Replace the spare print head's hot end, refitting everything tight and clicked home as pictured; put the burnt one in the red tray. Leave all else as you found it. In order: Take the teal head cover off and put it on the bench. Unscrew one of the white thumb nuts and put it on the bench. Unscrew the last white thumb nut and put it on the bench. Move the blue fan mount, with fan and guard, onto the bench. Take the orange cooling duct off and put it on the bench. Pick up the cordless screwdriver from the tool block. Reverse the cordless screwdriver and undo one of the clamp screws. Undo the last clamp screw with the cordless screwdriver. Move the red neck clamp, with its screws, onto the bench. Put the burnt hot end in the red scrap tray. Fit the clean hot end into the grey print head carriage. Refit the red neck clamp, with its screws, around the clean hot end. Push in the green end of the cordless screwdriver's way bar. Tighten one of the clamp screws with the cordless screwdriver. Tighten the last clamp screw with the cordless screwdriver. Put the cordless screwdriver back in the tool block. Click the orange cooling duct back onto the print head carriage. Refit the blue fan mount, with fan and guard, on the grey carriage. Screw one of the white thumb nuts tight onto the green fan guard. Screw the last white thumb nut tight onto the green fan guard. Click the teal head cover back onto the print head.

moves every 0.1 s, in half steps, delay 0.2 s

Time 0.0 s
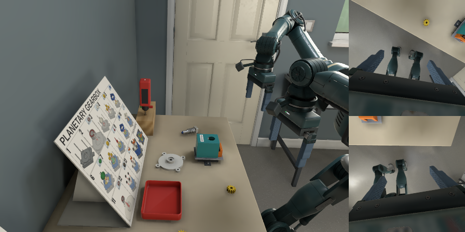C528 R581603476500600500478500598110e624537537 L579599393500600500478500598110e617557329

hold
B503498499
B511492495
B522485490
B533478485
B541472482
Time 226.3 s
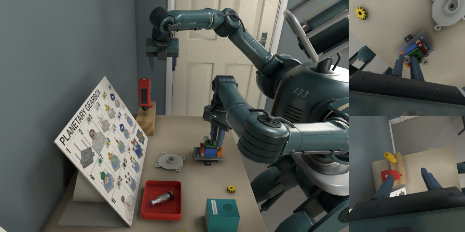C528 R492576491500587550600500500070e551535509 L543627441500600500446499584018e550573366

L500504500499616498500e498508501
L500504500499614498500
L500504500499614498500
L500504500499614498500
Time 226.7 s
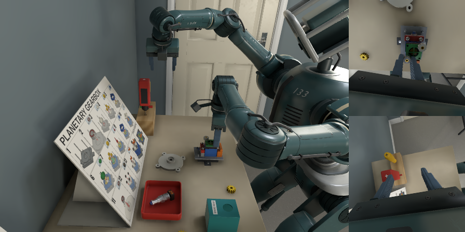C528 R492576491500587550600500500070e551536509 L543627441500600500530500595018e549576366

L500504500500608500500
L500504500500566500500
L501504502500524500500
hold
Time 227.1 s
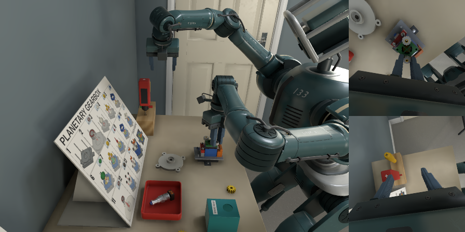C528 R492576491500587550600500500070e551536509 L543627441500600500591500542018e549578366

hold
L500504500500452500510
L500504500500402500505e502488499
L500502500500384500500
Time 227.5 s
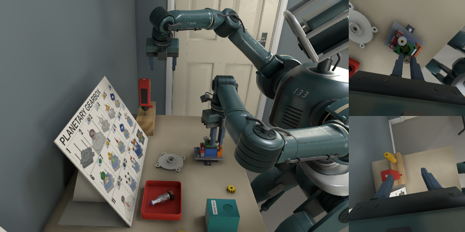C528 R492576491500587550600500500070e551536509 L542627441500600500595500532018e549579366

L500498500500384500500
L500500500500386500500
L500500500500384500500
L500498500500382500500e503482500
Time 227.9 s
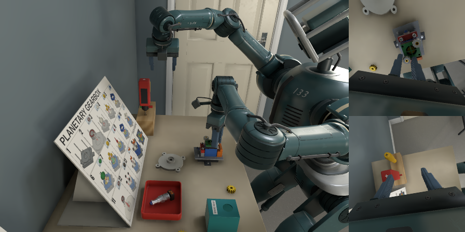C528 R492576491500587550600500500070e551535509 L543627441500600500543500590023e549577366

L500498500500384500500
L500500500500384500500
L500500500500384500500
L500500500498384501500
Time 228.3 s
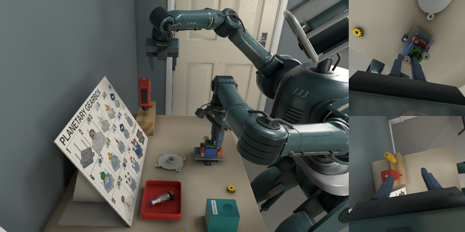C528 R492576491500587550600500500070e551536509 L543627441500600500457500590023e550574366

L500500500498384501500e503480500
L500500500501384502500
L502500499500384500500
L500500500500384500500
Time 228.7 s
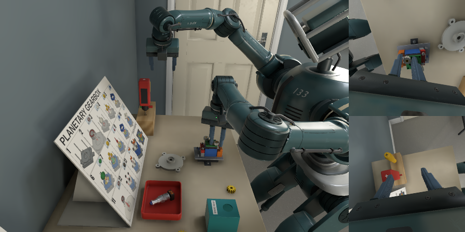C528 R492576491500587550600500500070e551535509 L543627441500600500403500524023e550570366

L498500501500384500500e505478503
L500500500500386500500
L500498500498384501500
L500500500498384501500
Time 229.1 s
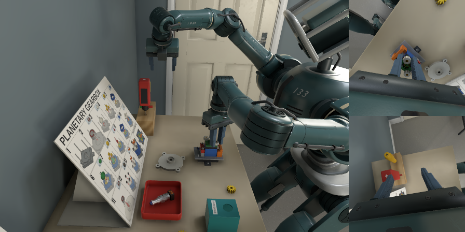C528 R492576491500587550600500500070e551535509 L543627441501600500420501440023e551567366

L500500500500384500500
L500500500500384500500
L500500500500382500500
L500500500500384500500e508472506
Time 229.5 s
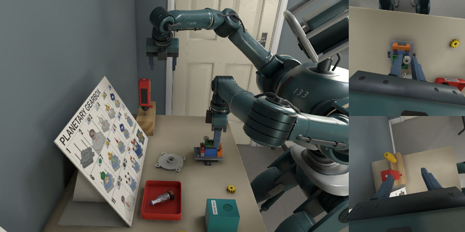C528 R492576491500587550600500500070e551536509 L543627441500600500495500400023e552563367

L500500500498386501500
L500500500498384501500
L500500500500392500500
L500500500500434500500
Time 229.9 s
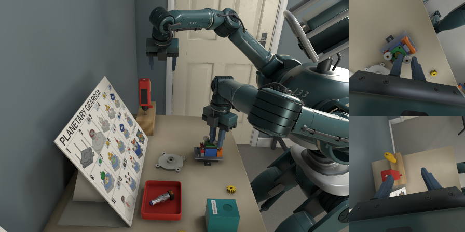C528 R492576491500587550600500500070e551535509 L543627441500600500575500433023e554557368

L500500500500478500500
hold
hold
L500500500500550500491
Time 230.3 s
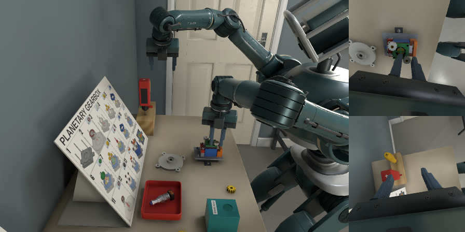C528 R492576491500587550600500500070e551536509 L543627441500600500598500479023e555554369

L500500500500598500500
L502500499500614500500
L500500500500616500500
L500500500500618500500
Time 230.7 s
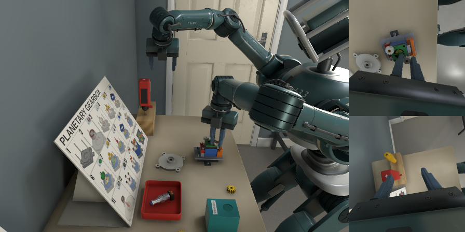C528 R492576491500587550600500500070e551536509 L543627441500600500584500446018e554557368

L500500500500616500494e495518497
L500500500500616500500
L500500500499616498500
L500500500499614498500
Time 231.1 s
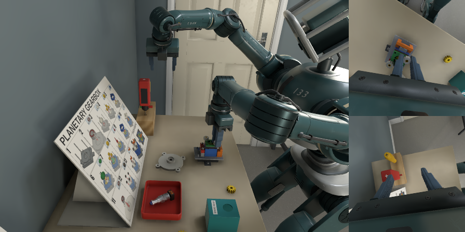C528 R492576491500587550600500500070e551535509 L543627441500600500511500401018e552562367

L500500500500616500500
L500500500502616499500
L500500500502618499500e497514497
L500500500502616499500
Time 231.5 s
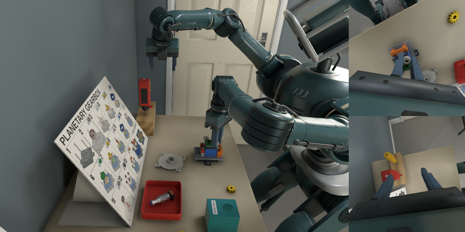C528 R492576491500587550600500500070e551535509 L543627441500600500431500428018e551567366

L500500500500616500500
L501500502500616500500
L501500502500616500500
L501500502500616500500
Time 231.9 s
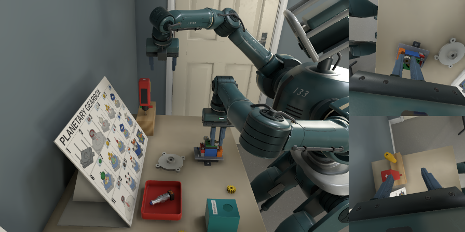C528 R492576491500587550600500500070e551535509 L543627441500600500400500509018e550570366

L501500502499616498500
L503500500500618497500e498510501
L503500500500618497500
L503500500499616498500
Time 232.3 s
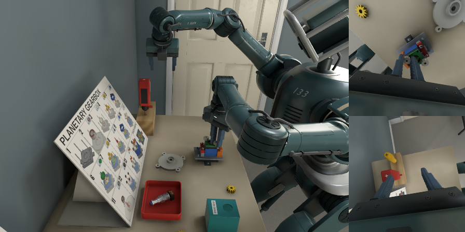C528 R492576491500587550600500500070e551535509 L542627441500600500443500582018e550574366

L503500500500616500500
L503500500500616500500
L503500500499616498500
L503500500499616498500e498506501
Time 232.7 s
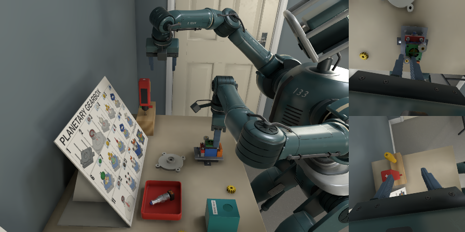C528 R492576491500587550600500500070e551535509 L542627441500600500529500596018e549577366

L502500499499608498500
L502500499499568498500
hold
hold
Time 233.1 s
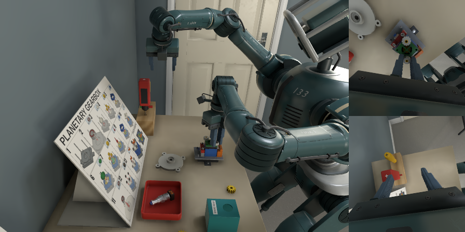C528 R492576491500587550600500500070e551535509 L542627441500600500591500541018e549579366

hold
L502500499500452500510
L502500499500402500505
L502500499500384500500e502488499
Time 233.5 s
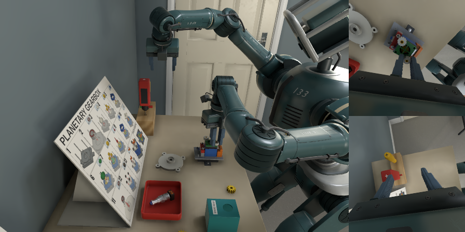C528 R492576491500587550600500500070e551535509 L542627441500600500595500531018e549579366

L500500500500382500500
L500500500500382500500
L500500500500384500500e503482500
L500500500500384500500
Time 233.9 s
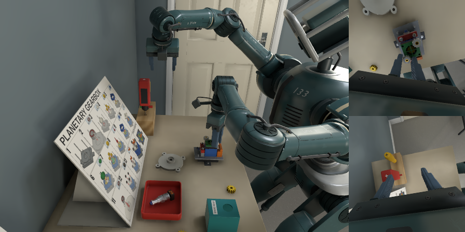C528 R492576491500587550600500500070e551535509 L543627441500600500543500590023e549577366

L500500500500384500500
L500500500500384500500
L500500500500384500500
L500500500500384500500
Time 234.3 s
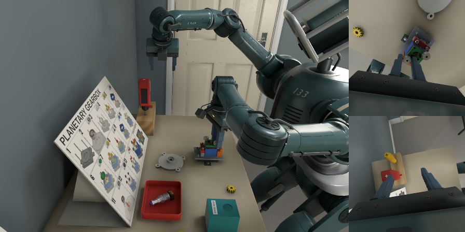C528 R492576491500587550600500500070e551535509 L543627441500600500457500590023e550574366

L500500500498384501500e503480500
L500500500498384501500
L500500500501384502500
L500500500501382502500
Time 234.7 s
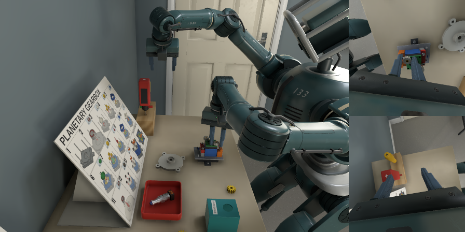C528 R492576491500587550600500500070e551535509 L543627441501600500403501524023e550571366

L500498500500384500500
L500500500500384500500e505476506
L498500501500382500500
L500498500500384500500
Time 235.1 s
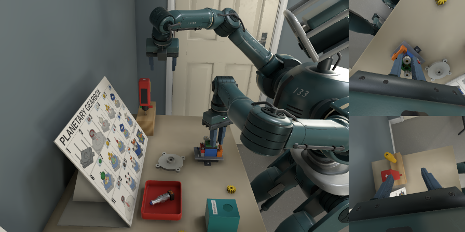C528 R492576491500587550600500500070e551535509 L543627441500600500420500440023e551568366

L500498500500384500500
L500500500500384500500
L500500500498384501500
L500500500498386501500e506472508
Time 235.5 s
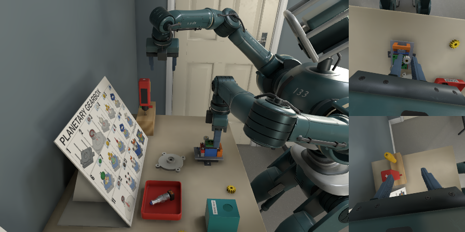C528 R492576491500587550600500500070e551535509 L543627441500600501496501400023e552563366

L500500500500384500500
L500500500500382500500
L500500500500390500500
L500500500500432500500
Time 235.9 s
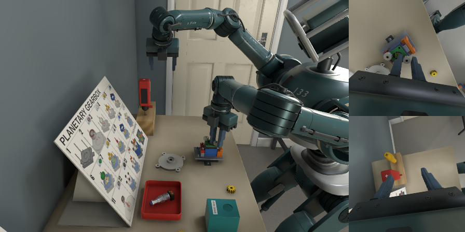C528 R492576491500587550600500500070e551535509 L543627441500600500575500434023e553558368

hold
hold
L500500500500500500500
hold
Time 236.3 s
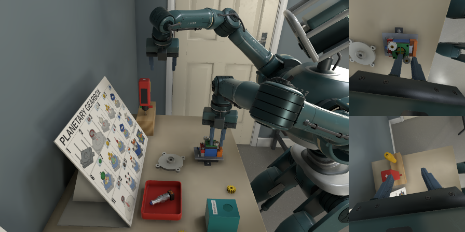C528 R492576491500587550600500500070e551535509 L543627441500600500598500480023e554555369

hold
L500500500500550500491
L500500500500600500500
L500500500502614499500
L500500500500616497500e495520494
L500500500500616500500
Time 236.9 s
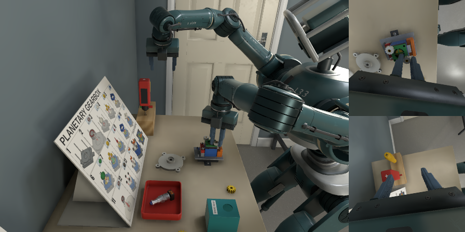C528 R492576491500587550600500500070e551535509 L543627441500600500584500446018e553557368

L500500500500616500494
L502500499500618500500
L502500499500618500500
L502500499500618500500
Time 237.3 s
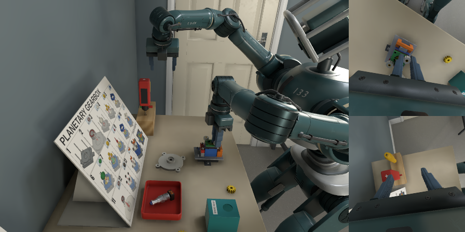C528 R492576491500587550600500500070e551535509 L543627441500600500512500401018e552562367

L502500499500616500500
L502500499499616498500e497512500
L502500499499616498500
L502500499499616498500
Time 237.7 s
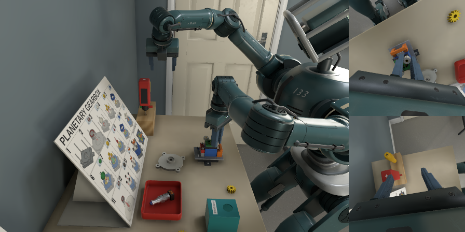C528 R492576491500587550600500500070e551535509 L543627441500600500430500429018e551567366

L502500499500616500500
L502500499502616499500
L502500499499616498500
L502500499499616498500e497510503
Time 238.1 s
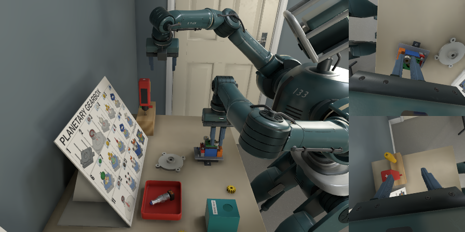C528 R492576491500587550600500500070e551536509 L543627441500600500400500509018e550571366

L502500499499618498500
L502500499499616498500
L502500499500616497500
L502500499500618497500
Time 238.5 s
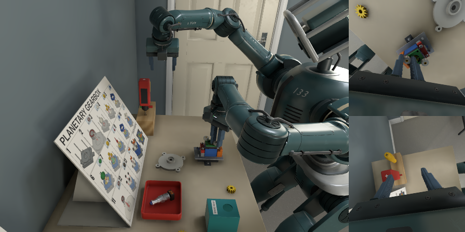C528 R492576491500587550600500500070e551535509 L543627441500600500444500583018e550574366

L502500499499618498500e498506501
L500500500500618500500
L500500500500616500500
L502500499500618500500
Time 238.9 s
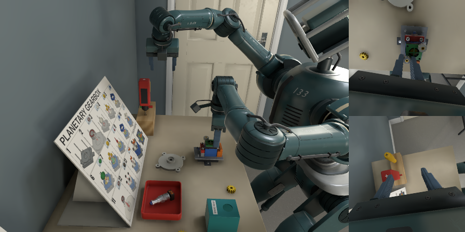C528 R492576491500587550600500500070e551535509 L543627441500600500529500596018e549577366

L502500499500610500500
L502500499500568500500
hold
hold
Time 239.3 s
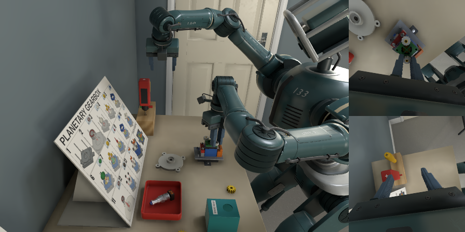C528 R492576491500587550600500500070e551535509 L542627441500600500592500540018e549579366

hold
L502500499499450498510
L502500499499402498505e501484502
L500500500498384501500
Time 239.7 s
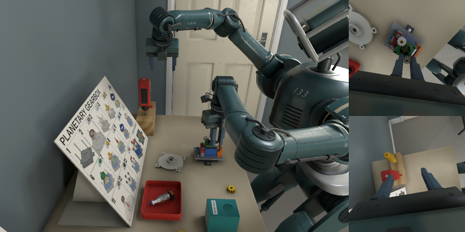C528 R492576491500587550600500500070e551535509 L542627441500600501595500530018e549579366

L498500501498382501500
L501500502500384500500
L500500500501384502500
L500500500501382502500
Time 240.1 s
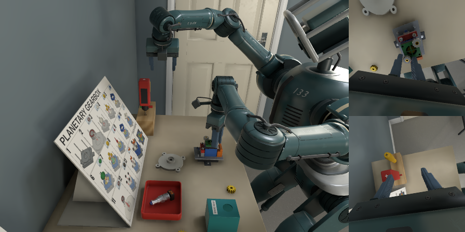C528 R492576491500587550600500500070e551535509 L543627441500600500544500590023e549577366

L500500500500384500500e503482500
L500500500500384500500
L500500500500384500500
L500500500500384500500
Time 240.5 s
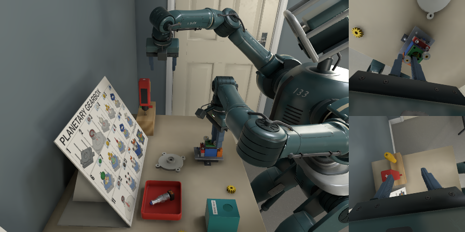C528 R492576491500587550600500500070e551535509 L543627441500600500458500591023e550574366

L500500500500384500500
L500498500500382500500
L500498500498384501500e503482503
L500500500498384501500
